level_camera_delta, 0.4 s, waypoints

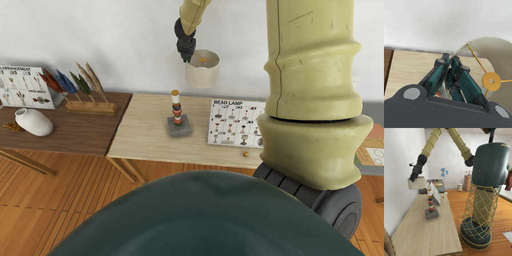R -25 483 810, 1 84 54, 96 14 -23, 8. Base. Head -30 55. Camera 918, 0 82 57, 100 0 0

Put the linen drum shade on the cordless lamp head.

R428425436499489500492 B500500500 E501500
